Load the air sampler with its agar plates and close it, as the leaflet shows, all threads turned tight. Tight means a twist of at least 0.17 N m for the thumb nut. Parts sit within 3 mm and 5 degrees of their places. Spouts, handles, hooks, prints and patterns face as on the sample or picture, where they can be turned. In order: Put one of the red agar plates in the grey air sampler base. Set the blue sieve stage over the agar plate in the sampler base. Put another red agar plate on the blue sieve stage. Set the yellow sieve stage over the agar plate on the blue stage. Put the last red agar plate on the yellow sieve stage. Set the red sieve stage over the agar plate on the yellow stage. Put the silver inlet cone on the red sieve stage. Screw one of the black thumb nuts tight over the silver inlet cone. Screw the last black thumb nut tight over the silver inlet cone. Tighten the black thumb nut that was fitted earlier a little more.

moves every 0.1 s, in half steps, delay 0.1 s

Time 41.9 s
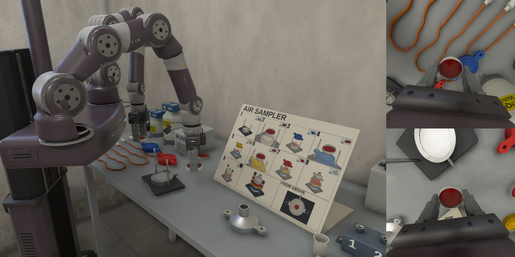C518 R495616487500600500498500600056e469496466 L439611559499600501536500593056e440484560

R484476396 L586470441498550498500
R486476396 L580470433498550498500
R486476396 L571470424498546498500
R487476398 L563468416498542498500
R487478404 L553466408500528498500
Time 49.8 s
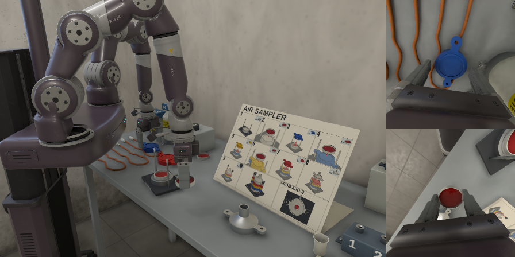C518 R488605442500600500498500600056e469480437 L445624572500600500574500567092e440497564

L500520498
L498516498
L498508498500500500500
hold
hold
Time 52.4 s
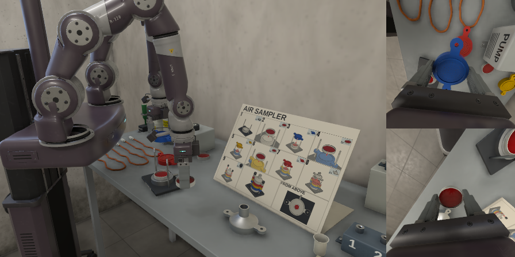C518 R489605442500600500498500600056e469480437 L466598523500600501580500560079e455472522

Re498500500 L521486407498508500500e534486427
L517496409498508500500
L511504408498510500500
L499510406498512500500e492516432
L493508416498512500500
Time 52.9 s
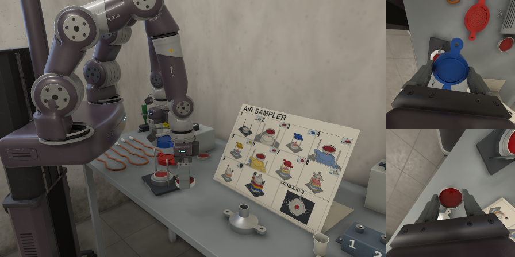C518 R489605442500600500498500600056e469480437 L471595496500600501585500552079e459469502

L486506438498510500500
L487502462
L493502484
L498500496
hold
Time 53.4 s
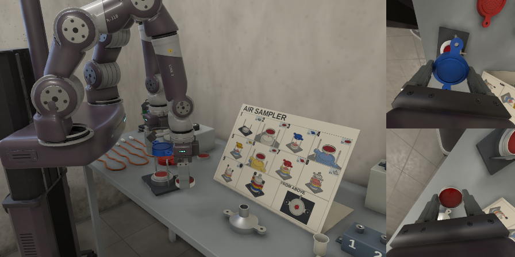C518 R488605442500600500498500600056e469481437 L469596484499600500588500547079e457471492

L498498500500502498500
hold
L496498500500500500500
hold
L498498500
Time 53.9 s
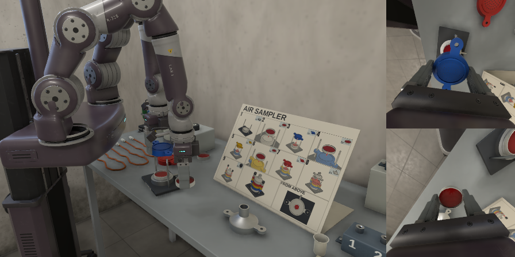C518 R488605442500600500498500600056e469481437 L469596484500600500588500547079e456471492

hold
L496500504
L490504510
L488512512
L490516512500498500500
L492518508
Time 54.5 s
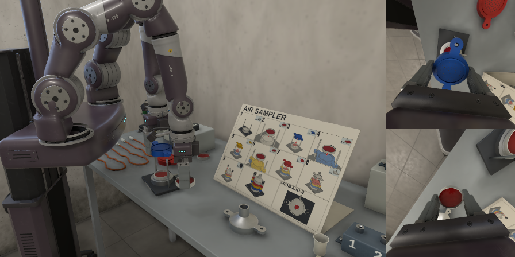C518 R489605442500600500498500600056e469481437 L468598486500600500588500547079e458472492

Re502500500 L496516504e508518498
Re504500500 L498514502e504516498
L498512500
L496508500
hold
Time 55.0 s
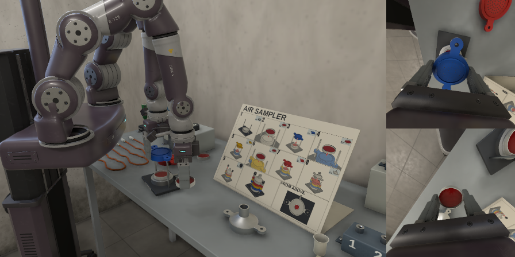C518 R489605442500600500498500600056e469480437 L467602487500600500588500547079e460476491

hold
L498500500
L500508500
L500520502
L498534502
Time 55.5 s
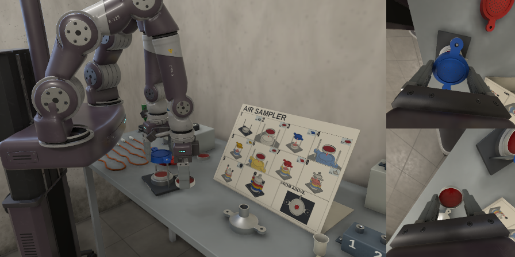C518 R488605442500600500498500600056e469480437 L467604487500600500588500547079e461477490

L496546500
L498550500
L498548500
L498540500
L498530500
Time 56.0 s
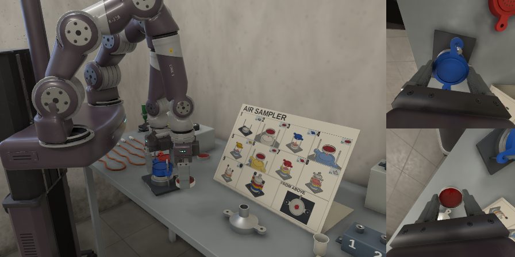C518 R489605442500600500498500600056e469480437 L467617487499600500588500547079e469489486

L498520500
L496512502
hold
L498500500
hold
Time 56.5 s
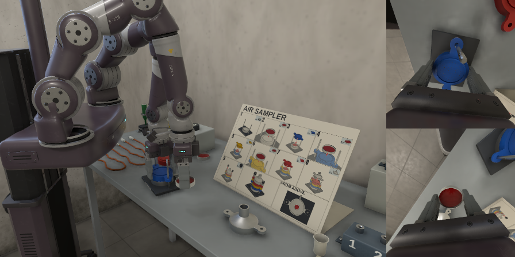C518 R489605442500600500498500600056e469480437 L467621487500600500588500547079e472495484

hold
L500498500500502500513
hold
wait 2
L498498502
L498488502
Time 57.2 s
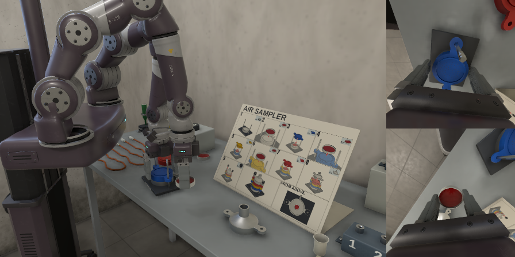C518 R489605442500600500498500600056e469480437 L467621487499600500588500547092e472495484

L498474500
L500450502500498498500
L504432508
L523436521500498500500
L541452535500496500500
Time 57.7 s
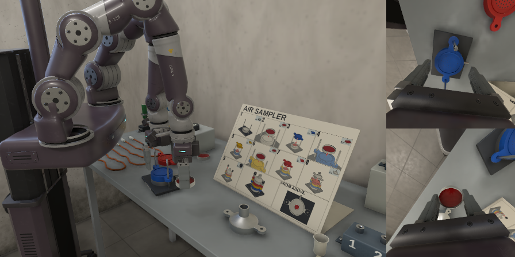C518 R488605442500600500498500600056e469480437 L469610488501600500588500547092e467485488

L562478550500494500500
R498498502 L574502562500492500500
R490494508500504500500 L580514567500492500500
R479490517500512500500 L582516569500492500500
R461480533500524500500 L582518571500492500500
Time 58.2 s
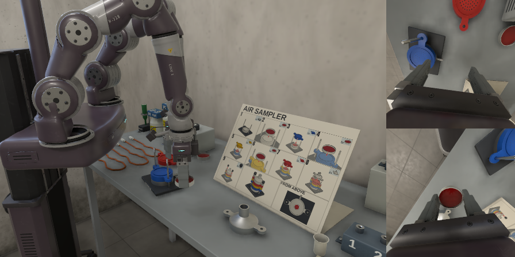C518 R488604443500600500500500600056e468480437 L487608502500600500585500552092e472482504

R444472552500536500500 L580518571500490498500
R436466570502544500500 L582518571502490498500
R435464582502550500500 L582518571502492498500
R443466592502554502500 L584520571502492498500
R451470598502554502500 L584520569502492498500
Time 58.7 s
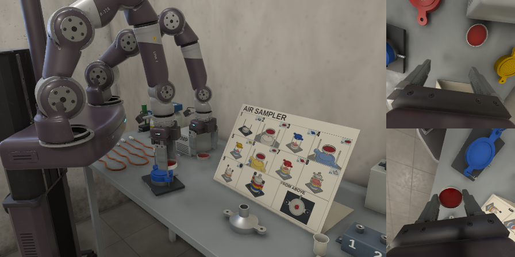C518 R474597459501600500536500593056e456473447 L509613520500600499581501559092e481490519

R461478599502552502500 L584520569502492498500
R469488597502550502500 L582518569500492498500
R481516583502542502500 L582518569500490498500
R488546562502530502500 L582520567502492498500
R493570538502518502500 L578520563502492498500
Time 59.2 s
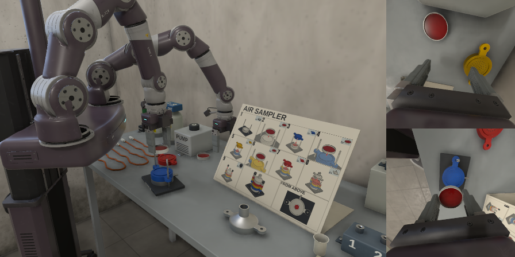C518 R466596483501600499572500570056e447474460 L531618538500600499576501565092e488504530

R497578520502510500500 L568520556502492498500
R498560508 L547516538
R498536502502502500500 L527510521502498498500
R496516498 L510504508
L502500502
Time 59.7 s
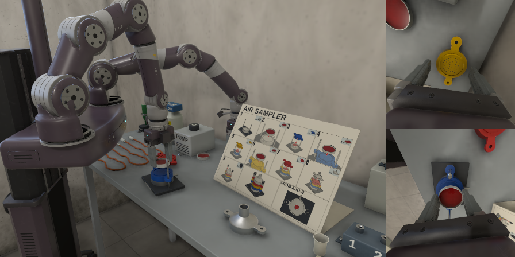C518 R466611488500600499577501564056e453486471 L545622549500600500573500568092e492520536

R498500498
hold
hold
hold
hold
R498498496
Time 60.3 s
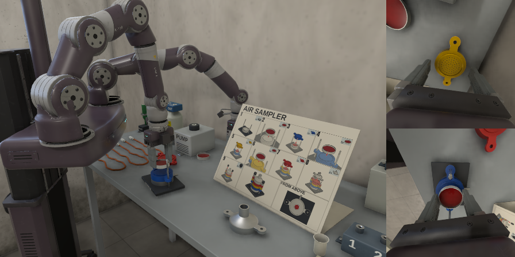C518 R466611488500600500577500564056e453487471 L545622549500600500573500568092e492521537

hold
hold
hold
R498506498 L498506498500498500500
R496516498 L498514498
R496522498 L498520498
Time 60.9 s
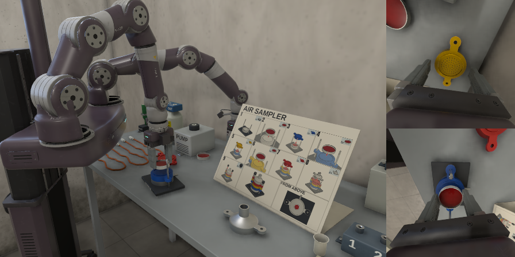C518 R466612487500600500577500564056e453487471 L545623549500600500573500569092e492522537

R498524498 L498520498
R498518498 L498520498
R498510498 L498516498500500500500
R498504498 L498508498
L498500498
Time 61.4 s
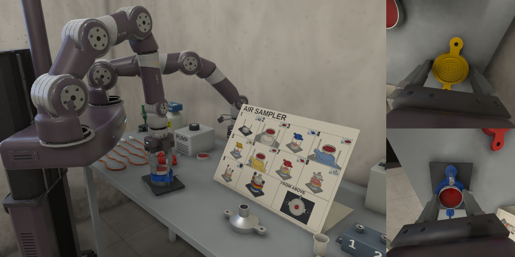C518 R466617487500600500577500564056e455492474 L545628549500600500573500569092e493527537

hold
hold
R498498498500500500536 L498498498500500500480
hold
hold
hold
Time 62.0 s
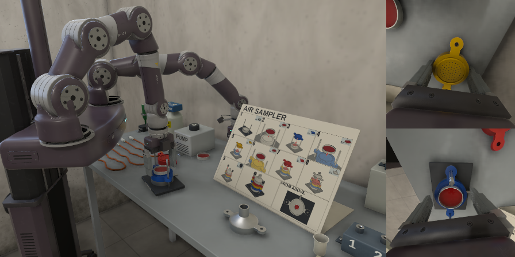C518 R466617487500600499577500564092e455492474 L545629549500600500573500569080e493527537

R498498498 L498496498500500500492
R498488498 L498488498
R500474496 L496474496
R506456488 L490456490
R517446477 L479442481502502500500
R537456457500498500500 L461440465502504500500
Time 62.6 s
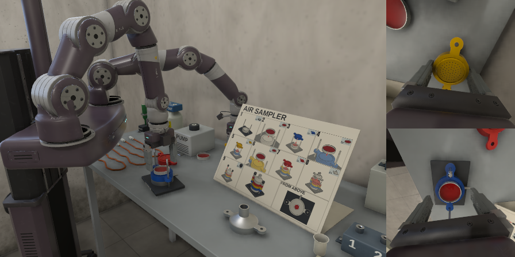C518 R467611486500600500577500564092e454488471 L544623548500600500573500569080e492522536

R556474440 L446448452500506500500
R570488428500498498500 L434460440498506502500
R577498421500498498500 L426466434500508502500
R579502419500496498500 L422470431500508502500
R579502417 L422470431500508502500
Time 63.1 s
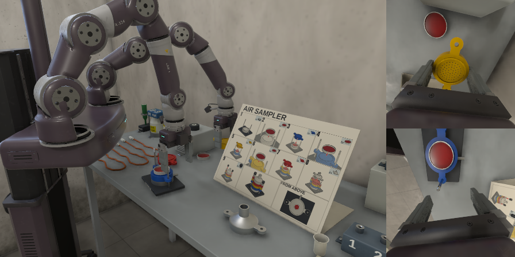C518 R484606469500600501575500566092e462483457 L528612534501600501576499564080e487501529

R579502417498498498500 L422470433498508502500
R579504417498498498500 L422470433498508502500
R579502417498496498500 L422472431500508502500
R579502417 L422472431500508502500
R579502417498498498500 L422470433500508502500
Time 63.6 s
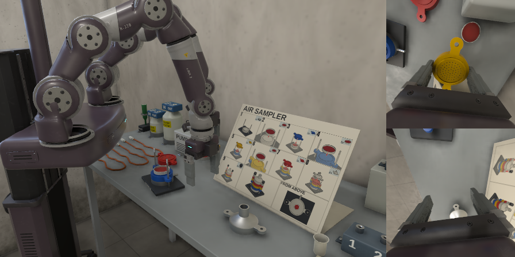C518 R504607448500600501573499568092e474486441 L508605517501600501581499559080e478486518

R579502417498496498500 L422472433498508502500
R577504421 L422472433498508502500
R574506425498498498500 L422472433500508502500
R560514438498498498500 L422472433500508502500
R542524455 L422474435498508502500
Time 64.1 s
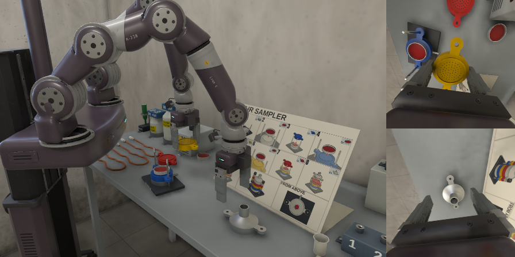C518 R524608428500600501572499570092e482493427 L488598499501600501585499553080e466476506

R525536475 L426480436498508500500
R510544492 L432488442498506500500
R502544500 L444496454500506502500
R500538502 L461502469
R500528502 L477502483
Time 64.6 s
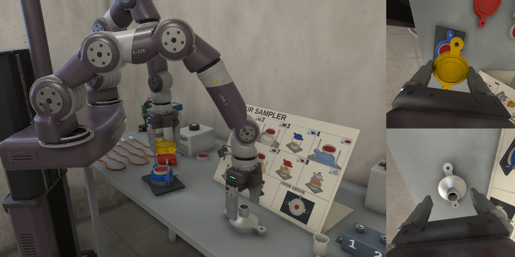C518 R529618423500600500571500570092e488503423 L471595485500600501588499548080e455471496

R498516502 L490500492
R498506502 L496498498498502500500
hold
hold
hold
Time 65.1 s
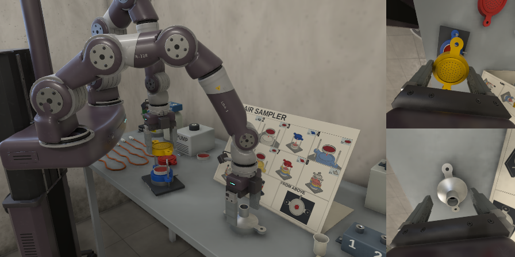C518 R529622423500600500571500570092e489507423 L469595484500600500588500547080e454471494

hold
hold
R498496502 L498500502
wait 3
R500506504500498500500 L494502506
R500512506 L488508512
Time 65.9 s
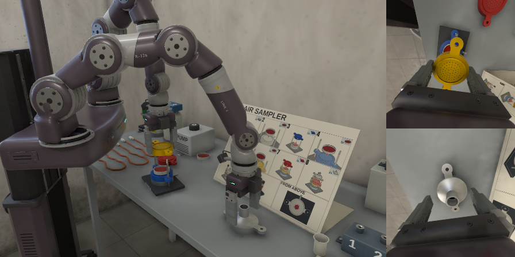C518 R529622423500600500571500570092e489506423 L469596484500600500588500547080e454471494

R500518506 L487514516
R498518506 L490518514
R498520504e506510502 L494520510e510520498
R498520500e508508500 L496518504e506518498
R498518500e508508500 L498514500e504516498
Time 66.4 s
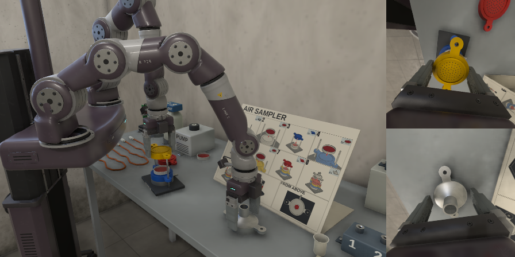C518 R529627424500600500571500571092e491510424 L467601487500600500588500547080e457474493

R498512500e508508500 L498510500e504512498
R498508500
hold
L498498500
hold
L498500500
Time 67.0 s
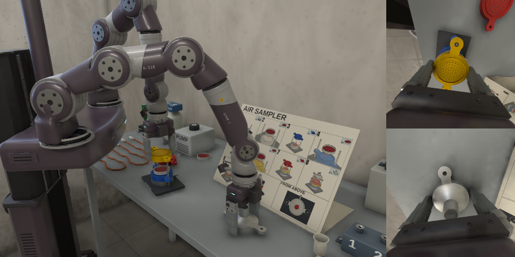C518 R529630424500600500571500571092e493513424 L467603487500600500588500547080e457477493

L498508500
L498522500e522520487
L498536502500502500500
L498546502
L498544500
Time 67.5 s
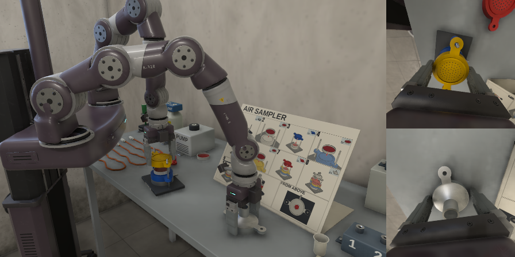C518 R529630424500600500571500571092e493512424 L467609487500600500588500547080e461481490

Re498502500 L498534500e529536483
L496522502
L498514502
hold
hold
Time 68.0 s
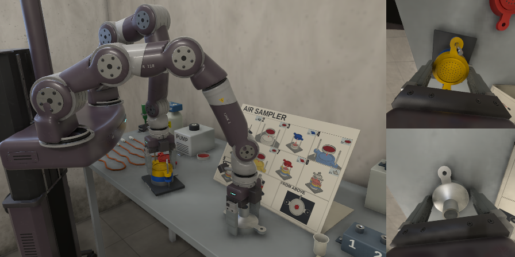C518 R529630424500600500571500571092e492513424 L467617487500600500588500547080e467490487

hold
R498498502498500502480 L498498500500500500512
hold
R498498500500500500500
hold
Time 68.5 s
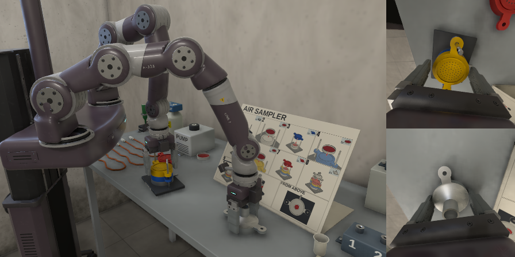C518 R529630424500600500571501571079e493513424 L467617487500600500588500547092e467490487

R498492500500500500492 L498494502
R496482502 L496484502
R492466506 L498470502
R482450513 L502454504
R467438525 L512450514500498498500
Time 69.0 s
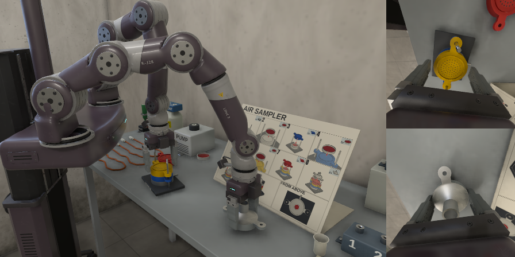C518 R528626425500600500571500571079e492510424 L468613487500600500588500547092e466487488

R449438540 L525460529
R436442550 L544478545500496500500
R428448556 L558496558500494500500
R428452556 L566508568500494500500
R430458554 L571516574500494500500
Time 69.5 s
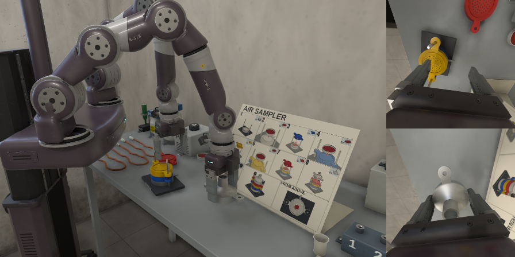C518 R514611436500600499571500571079e483493431 L478606497500600500587500550092e466480499

R443466544 L571520576500492500500
R461476529 L569524576500492498500
R478486515 L565528578502492498500
R490494504 L561530580502492498500
L555532582502490500500
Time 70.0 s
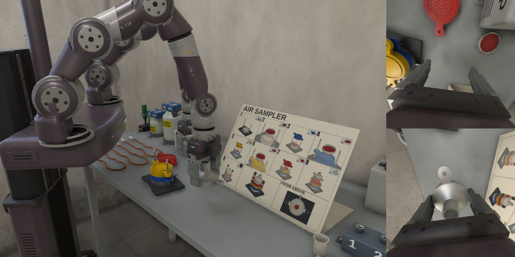C518 R504605445500600500571500571079e475484438 L497612517500600500583500555092e477487516

L551532586502488500500
L537532587502488498500
L521530581502486498500
L508524566502488498500
L499516542502492498500
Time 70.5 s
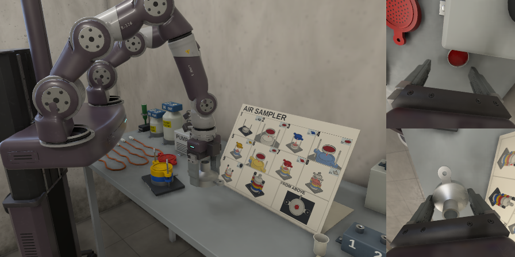C518 R504605445500600500571501571079e475484438 L507621538500600500577500564092e483497532

L495508520
L494504506500498500500
hold
hold
hold
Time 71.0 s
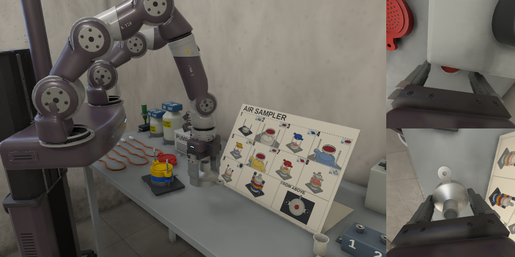C518 R504605445500600500571501571079e475484438 L507623543500600500575500566092e483500537

L498506500502500498484
L500514500
L500518500500500500500
L500518500
L498518500
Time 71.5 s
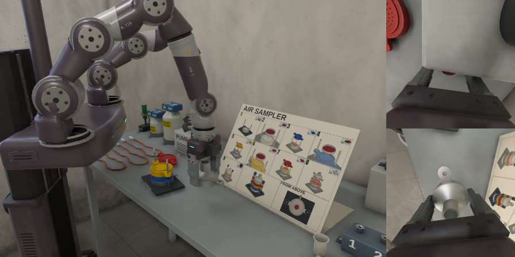C518 R504605445500600500571501571079e475484438 L507626543500600500575500566076e484502537

L498514500
L498508500
hold
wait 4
L498496498
hold
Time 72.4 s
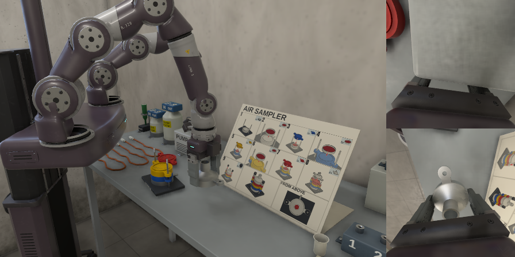C518 R504605445500600500571501571079e475484438 L507629543500600500575500566076e485505537

hold
L498498498
hold
L498498498500500500478
hold
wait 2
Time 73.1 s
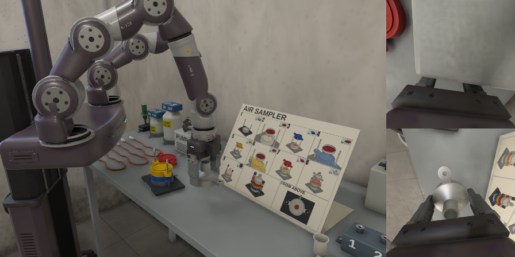C518 R504605445500600500571501571079e475484438 L507629543500600500575500566056e485505537

L498496500
L498488500
L498474496
L495456484
L491444470500502500500
L482446445500506500500
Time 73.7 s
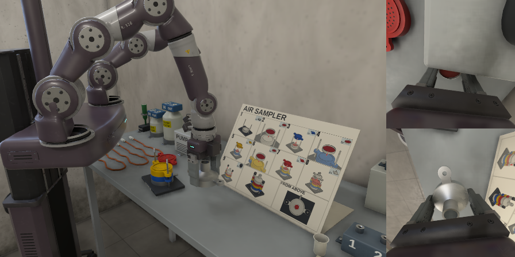C518 R504605445500600500571501571079e475484438 L507624542500600500575500566056e483501536

L473456423500508500500
L465466407500510502500
L457474403500510502500
L451476404498510500500
L445478408498512500500
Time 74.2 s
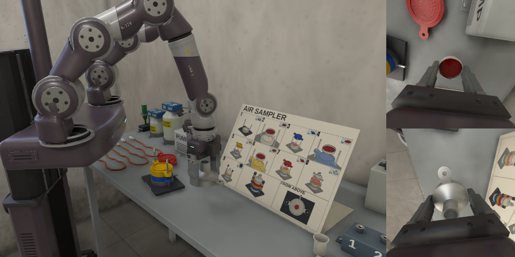C518 R504605445500600500571501571079e475484438 L500613522500600501579499561056e478489521

L437478412498512500500
L431478414500510502500
L427482418500510502500
L423486425498510500500
L424488435498510500500
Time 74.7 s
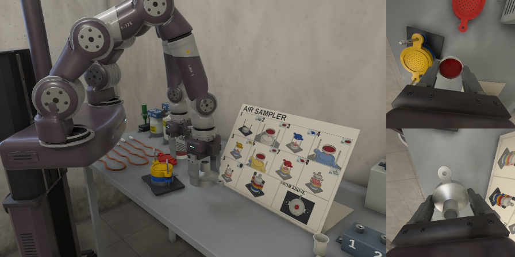C518 R504605444500600500571501571079e475484438 L483607499500600501585499553056e469482503

L430490446500508500500
L451492464500506502500e463494465
L471494479e473498483
L488496490500502500500e484498495
Le494500498
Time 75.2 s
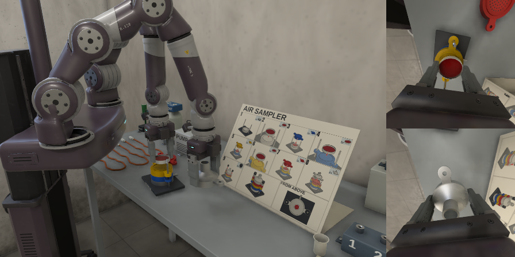C518 R504605444500600500571500571079e474484438 L468606487500600500588500548056e460479492

hold
hold
hold
hold
L498506500
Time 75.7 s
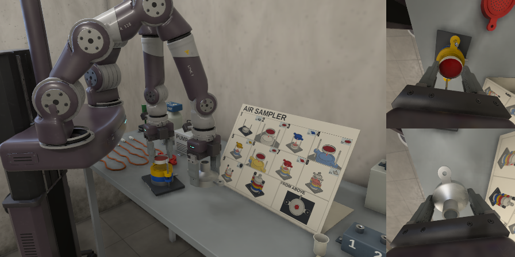C518 R504605444500600500571501571079e474484438 L467606487500600500588500547056e460479491

L498514500
L498522500
L498522500e518522491
Re500498500 L498518500e520518489
L498512500e514512494
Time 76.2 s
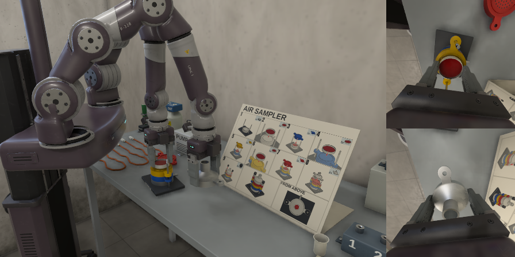C518 R504605444500600500571501571079e474484438 L468610487500600500588500547056e462483490

Le506506498
hold
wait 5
L498500502
hold
hold
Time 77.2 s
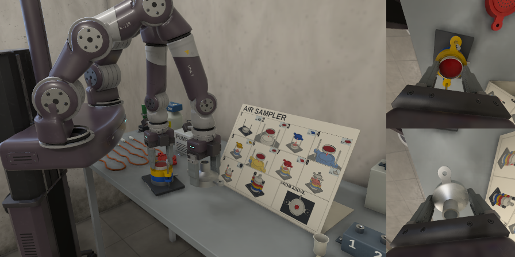C518 R504605444500600500571501571079e474484438 L468612487500600500588500547056e464485489

hold
L498500500500500500536
hold
hold
hold
L498492500
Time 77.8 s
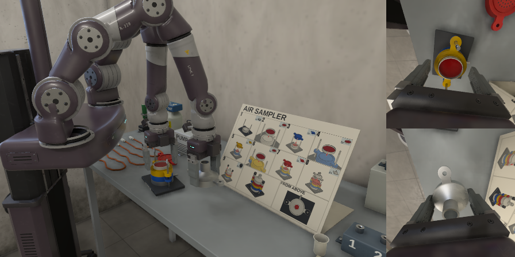C518 R504605444500600500571501571079e474484438 L468612487500600500588500547092e464485489

L498484500
L494470506
L490458514
L485460533500498500500
L478476553500496502500e486478545
